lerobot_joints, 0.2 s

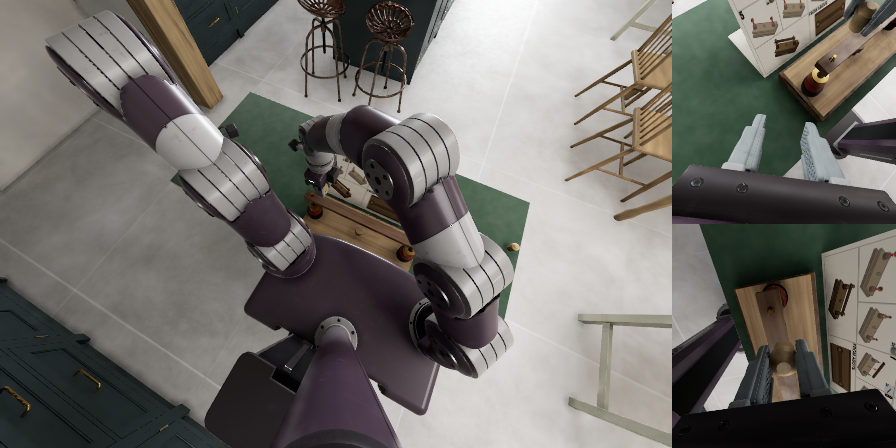R joints -61 40 8 84 -1 49 152, 287 221 257, 0 -1 -100, 100 -1 0, 28. L joints 75 22 19 111 35 55 28, 235 429 272, 37 -44 -82, -77 -64 -1, 42. Torso joints 810. Base. Camera -9 29 860, 32 16 -93, 45 -89 0
{"right_j1.pos": -61.2, "right_j2.pos": 40.0, "right_j3.pos": 7.9, "right_j4.pos": 83.9, "right_j5.pos": -0.6, "right_j6.pos": 48.6, "right_j7.pos": 151.9, "right_grip.pos": 30, "left_j1.pos": 74.6, "left_j2.pos": 21.8, "left_j3.pos": 18.9, "left_j4.pos": 110.9, "left_j5.pos": 35.0, "left_j6.pos": 55.2, "left_j7.pos": 27.8, "left_grip.pos": 45, "t1.pos": 810.4, "forward.pos": 0.0, "left.pos": 0.0, "turn_left.pos": 0.0}

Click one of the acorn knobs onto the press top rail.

{"right_j1.pos": -63.9, "right_j2.pos": 44.8, "right_j3.pos": 6.1, "right_j4.pos": 77.5, "right_j5.pos": -0.2, "right_j6.pos": 51.5, "right_j7.pos": 154.3, "right_grip.pos": 0, "left_j1.pos": 74.6, "left_j2.pos": 21.8, "left_j3.pos": 18.9, "left_j4.pos": 111.0, "left_j5.pos": 35.0, "left_j6.pos": 55.2, "left_j7.pos": 27.8, "left_grip.pos": 45, "t1.pos": 810.4, "forward.pos": -0.2, "left.pos": -0.2, "turn_left.pos": 0.0}
